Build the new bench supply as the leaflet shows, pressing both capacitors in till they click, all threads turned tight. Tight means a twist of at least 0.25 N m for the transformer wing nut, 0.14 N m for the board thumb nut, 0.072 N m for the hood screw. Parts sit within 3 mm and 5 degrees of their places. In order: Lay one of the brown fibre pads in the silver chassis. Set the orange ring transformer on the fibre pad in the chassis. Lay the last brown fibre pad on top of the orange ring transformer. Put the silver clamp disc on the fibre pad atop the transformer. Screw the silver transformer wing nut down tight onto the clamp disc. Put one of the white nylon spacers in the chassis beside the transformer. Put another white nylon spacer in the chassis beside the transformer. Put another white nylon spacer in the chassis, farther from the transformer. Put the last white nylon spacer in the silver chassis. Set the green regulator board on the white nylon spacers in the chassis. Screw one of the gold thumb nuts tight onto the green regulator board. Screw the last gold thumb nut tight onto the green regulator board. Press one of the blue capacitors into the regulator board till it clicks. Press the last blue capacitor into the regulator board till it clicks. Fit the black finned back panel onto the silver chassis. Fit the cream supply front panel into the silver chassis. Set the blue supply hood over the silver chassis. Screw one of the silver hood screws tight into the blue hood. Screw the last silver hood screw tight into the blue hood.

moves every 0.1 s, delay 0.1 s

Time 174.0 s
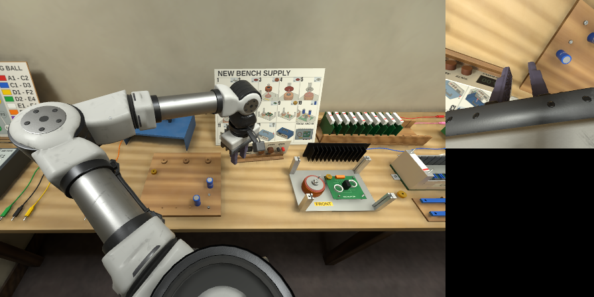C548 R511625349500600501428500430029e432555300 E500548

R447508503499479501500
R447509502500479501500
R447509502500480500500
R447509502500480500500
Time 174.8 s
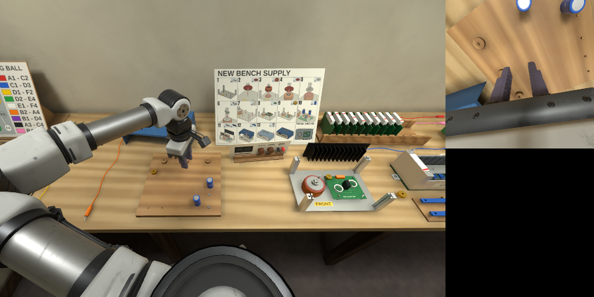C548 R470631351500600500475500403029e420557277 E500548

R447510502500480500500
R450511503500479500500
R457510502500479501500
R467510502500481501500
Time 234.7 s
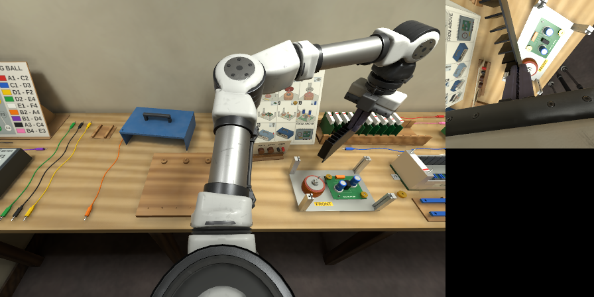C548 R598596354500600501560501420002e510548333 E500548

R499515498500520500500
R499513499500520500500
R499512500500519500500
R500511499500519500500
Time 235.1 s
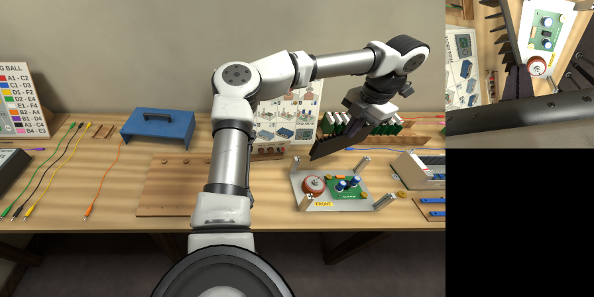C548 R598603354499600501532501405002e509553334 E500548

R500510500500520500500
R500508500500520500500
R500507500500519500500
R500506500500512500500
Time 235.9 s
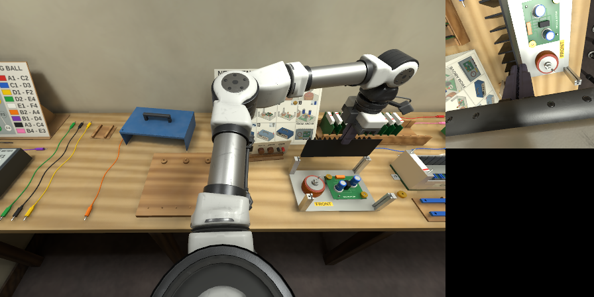C548 R598609354499600501501501400002e509557335 E500548

R499501499
R499503499500501500500
R499506500
R500507500
R500508500
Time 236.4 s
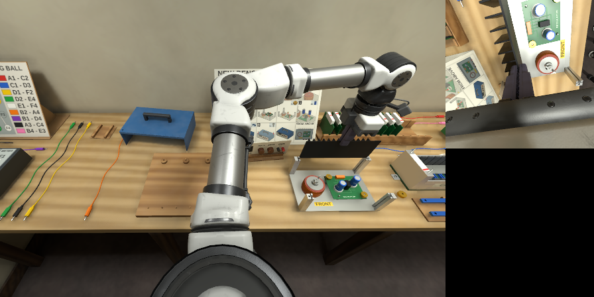C548 R598611354499600501500501400002e509557335 E500548

R500508500
R500512500
R500516500
R500522500
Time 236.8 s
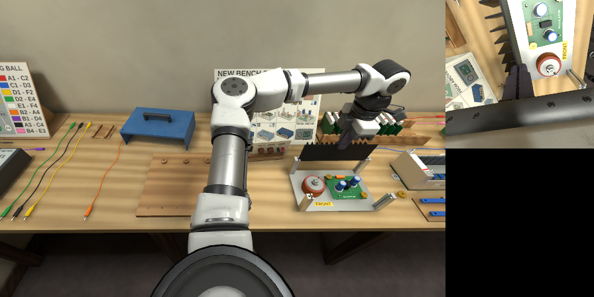C548 R598615354499600501500501400002e509559336 E500548

R500526500
R500529499
R500527499
R500521500
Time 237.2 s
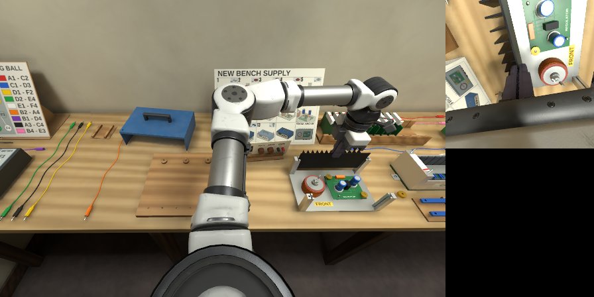C548 R598626354499600501500501400002e508564337 E500548

R500514500
R501507500
hold
hold
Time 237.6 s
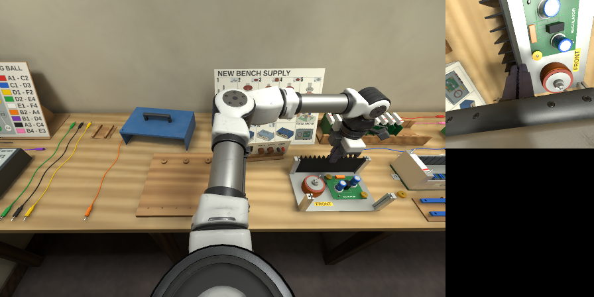C548 R598631354499600501500501400002e508568337 E500548

hold
R499500500500500500513
hold
hold
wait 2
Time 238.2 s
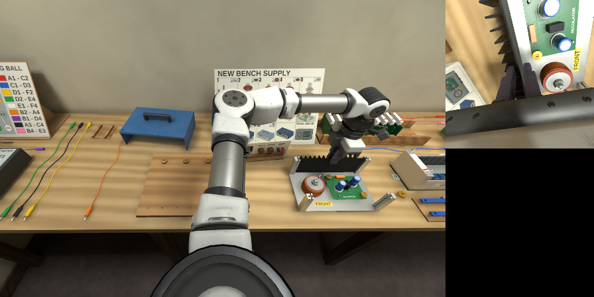C548 R598631354499600501500501400015e508568337 E500548

hold
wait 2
R500491500
R498482501
R485476505501499500500
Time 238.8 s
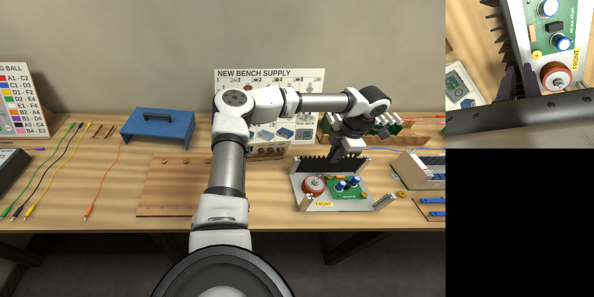C548 R597628354499600501500501400015e508566337 E500548

R469478511501498500540
R455484516501498500540
R448491518501498500540e452497496
R446496518501498500540e451501494
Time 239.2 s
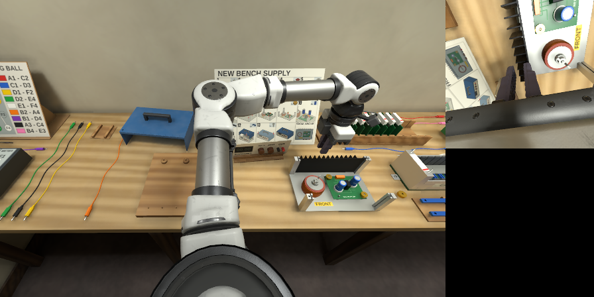C548 R584622358499600502502502400015e498562336 E500548

R445499518501498500540
R445500519501498500528
R445501519501497500500
R446502519
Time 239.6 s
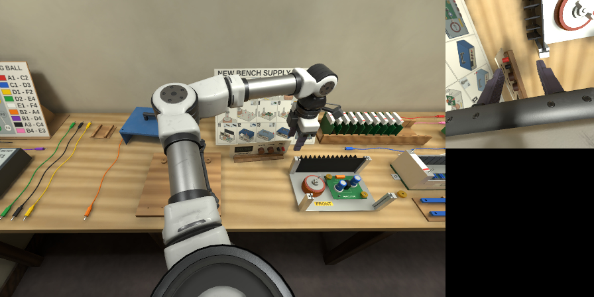C548 R562621366500600504505504400056e479562333 E500548

R447505518501498501500
R455507515501498501500
R466509511501498501500
R482509506
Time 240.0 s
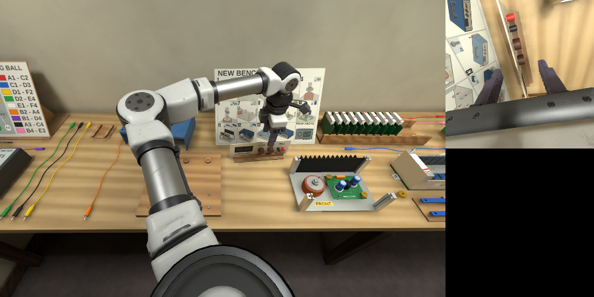C548 R543623373499600505508505400060e464563328 E500548

R493508503
R499505501
hold
hold
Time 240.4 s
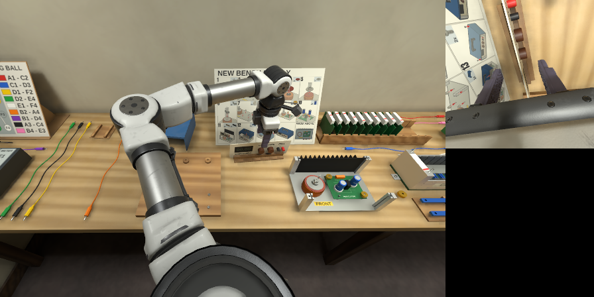C548 R539626374499600505508505401060e461564326 E500548

hold
R501503500500499500460
R501507500500499500460
R500515501500500500460
R500521501
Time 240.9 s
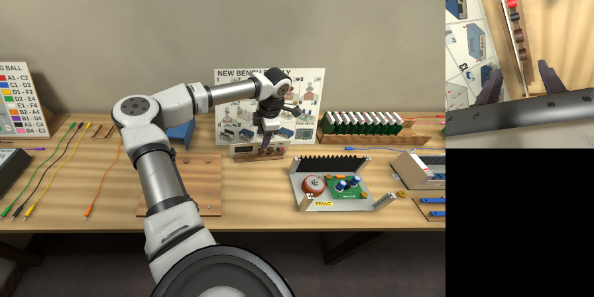C548 R540627374499600505509506401060e461565326 E500548

R500521501500500500460
R500516500
R500508500
hold
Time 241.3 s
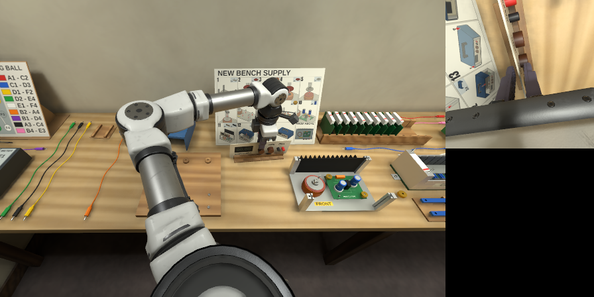C548 R539635374499600505509505401016e461568327 E500548

hold
R500500500500500500484
hold
hold
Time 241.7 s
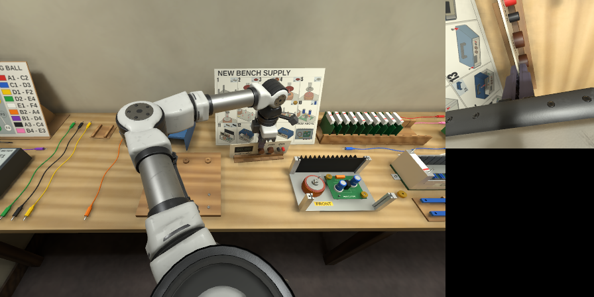C548 R539635374499600505509506401002e461569327 E500548

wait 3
R500496500
R500491500
R500485500
R501480498
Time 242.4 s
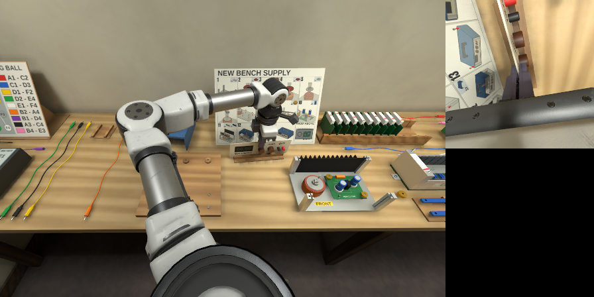C548 R539634374499600505509506401002e461568327 E500548

R505469495
R510460490500501499500
R519458482499502499500
R527463474499502500500
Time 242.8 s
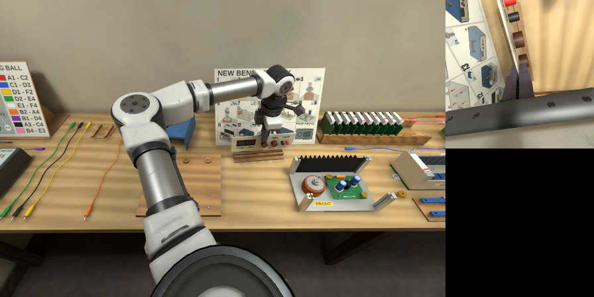C548 R541622372499600505509506401002e461562326 E500548

R533470469
R535476466499501500500
R537480465499502500500
R538483464499502500500
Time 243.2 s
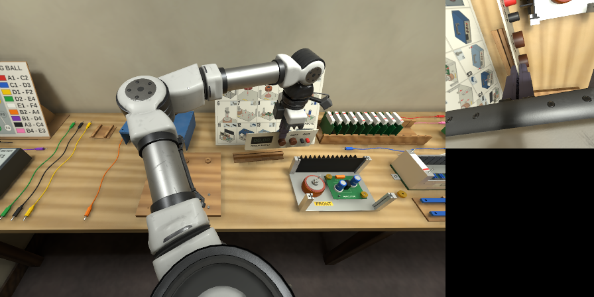C548 R553610361499600505507505400002e468555328 E500548

R539486463499502500500
R540489463
R540492463499501499500e533496508
R540494462499501499500
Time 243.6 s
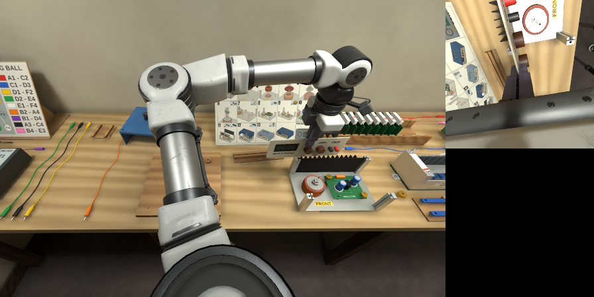C548 R569604346499600504505504400002e479550330 E500548

R539496462499502500500
R540499462499502500500
R540504463
R537509465499501499500
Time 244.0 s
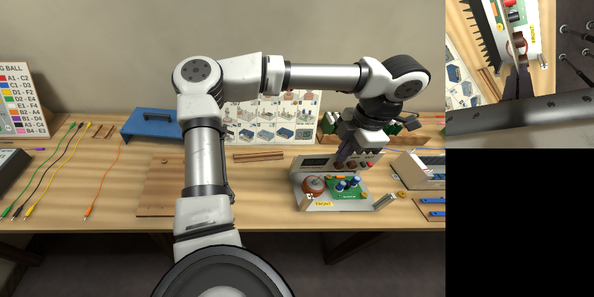C548 R585603330499600502502502400002e494549333 E500548

R529515473499501500500
R520519482499502500500
R510517491499501500500
R503511496
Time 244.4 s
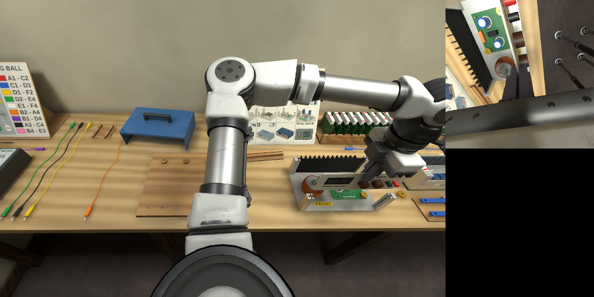C548 R597608319499600501501501400002e508550334 E500548

R500505500
hold
hold
hold
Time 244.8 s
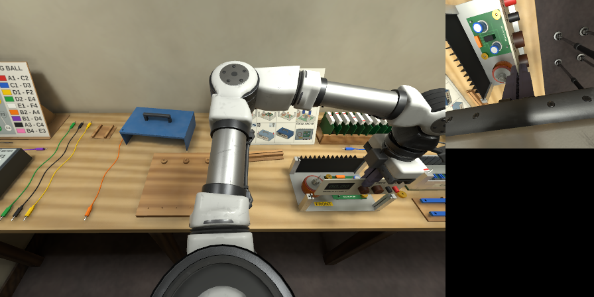C548 R598611318499600501500501400002e508552334 E500548

R499502500
R499504500
R499507500
R500507499
